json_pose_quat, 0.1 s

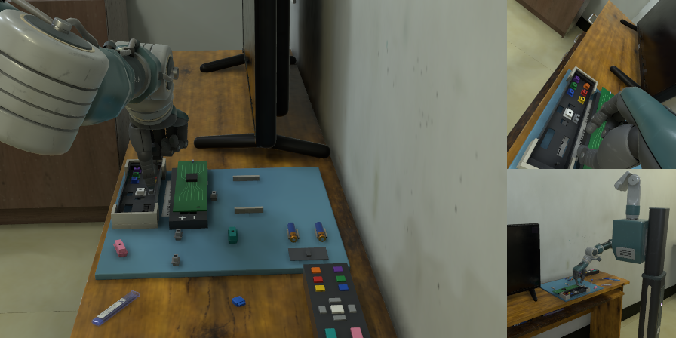R 409 -28 75, 2 5 -100, 31 95 5, 9, tips 15 30 124, 15 64 125, 7 43 74, -10 41 65, -22 39 59. Base. Camera 253 -1047 516, 27 88 -39, 95 -30 -1
{"arm": {"position": [0.409, -0.028, 0.075], "rotation": [0.006, 0.157, 0.987, 0.025], "gripper": 0.009, "thumb": [0.015, 0.030, 0.124], "index": [0.015, 0.064, 0.125], "middle": [0.007, 0.043, 0.074], "ring": [-0.010, 0.041, 0.065], "little": [-0.022, 0.039, 0.059]}, "base": [0.000, 0.000, 0.000]}

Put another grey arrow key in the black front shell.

{"arm": {"position": [0.419, -0.079, 0.074], "rotation": [0.003, 0.165, 0.986, 0.030], "gripper": 0.008, "index": [0.015, 0.063, 0.125], "middle": [0.007, 0.042, 0.073], "ring": [-0.010, 0.041, 0.066], "little": [-0.021, 0.039, 0.059]}}
